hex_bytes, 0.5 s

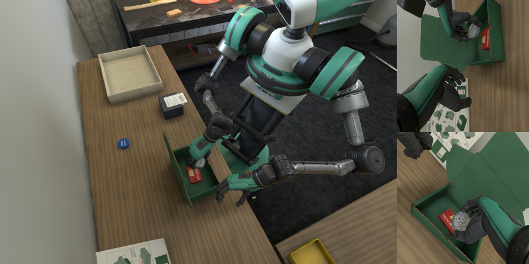R 24 756 360, -1 100 2, -80 0 -60, 49, tips 15 16 124, 21 79 125, 4 80 125, -12 74 121, -27 88 110. L 130 697 186, -23 82 -53, 91 -2 -42, 44, tips 15 -18 124, 21 -76 125, 4 -76 125, -13 -77 121, -27 -79 109. Base. Camera 867, 2 83 56, 100 -3 0

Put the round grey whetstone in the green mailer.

8FD92FB237FE7FF816A428008008008008008008008008008008008008008008008008008008008008008AF800800800800800800800800800800800800800800800800800800
